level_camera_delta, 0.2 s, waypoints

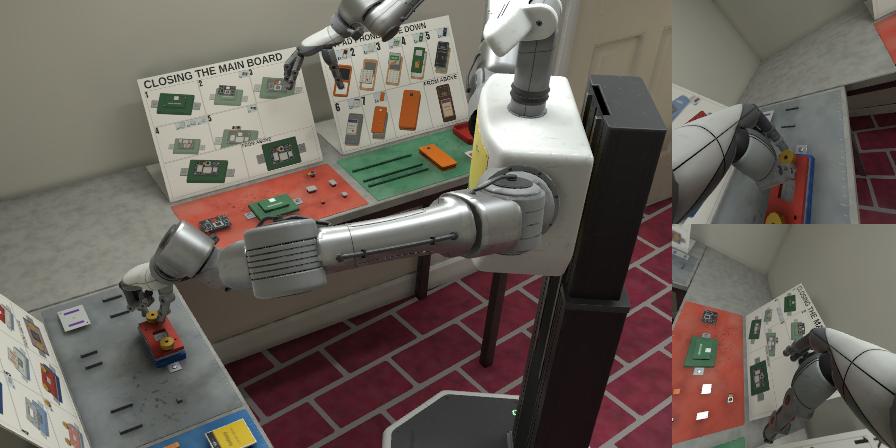R -40 855 1781, 0 100 0, -100 0 9, 104, tips 9 -10 133, 25 112 135, 7 113 135, -11 113 131. L -340 1045 1164, 0 100 -1, 90 -1 -43, 9, tips 16 -33 134, 17 -70 135, 7 -47 70, -11 -45 61. Base. Camera 1096, 1 58 81, 100 -1 0

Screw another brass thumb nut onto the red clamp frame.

R500500500500500500500t500500500 L499500501501398500502t500502500i500499499m500500502r500500502 B500500500
